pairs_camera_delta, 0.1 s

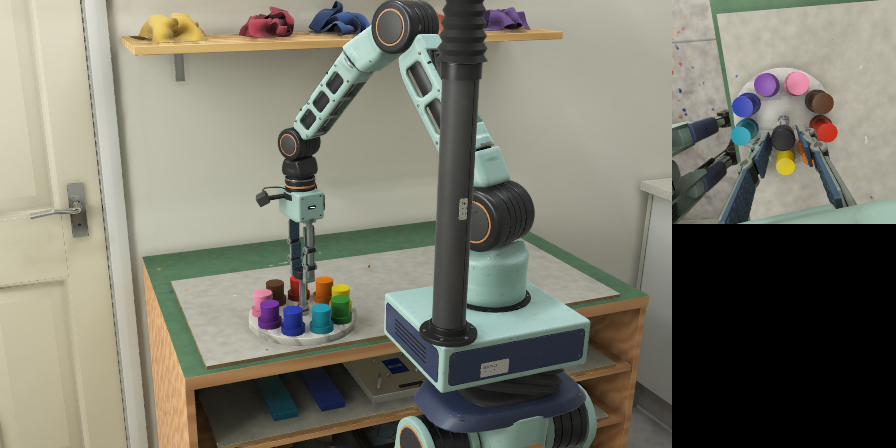R -73 97 1645, 1 95 32, -52 -27 81, 44. Base. Camera 1607, 0 -95 -32

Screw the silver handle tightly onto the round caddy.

position x=+0 y=+1 z=+0 rotation rx=+0.0 ry=+15.6 rz=+5.2 grip=-11 | base forward=+0 left=+0 turn_left=+0.0
